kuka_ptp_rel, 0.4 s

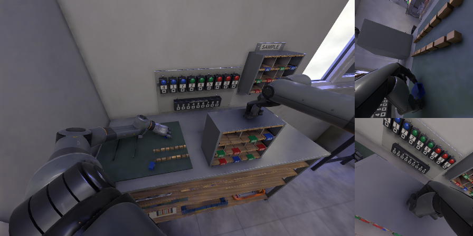R joints 100 32 -88 66 103 -57 15, 687 35 280, -14 -7 -99, 76 63 -16, 0, tips 37 65 99, 25 45 63, 6 40 65, -13 37 59. L joints 9 74 -40 68 -23 43 33, 547 467 28, 57 5 -82, -24 96 -11, 25, tips 17 -17 123, 26 -74 125, 6 -44 75, -13 -41 66. Torso joints 726. Base. Head 37 38. Camera 112 51 644, 64 47 -61, 60 -80 0

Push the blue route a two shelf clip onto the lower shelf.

R: PTP_REL {A1 0.01, A2 0.07, A3 -0.01, A4 0.11, A5 -0.02, A6 0.03, A7 0.05}
R: SET_thumb({thumb_x 0.9, thumb_y 0.0, thumb_z -1.0})
L: PTP_REL {A1 -0.07, A2 0.64, A3 0.18, A4 0.72, A5 -0.01, A6 -0.14, A7 0.53}
L: GRIP(25.2)
L: SET_thumb({thumb_x 0.9, thumb_y -0.9, thumb_z 1.0})
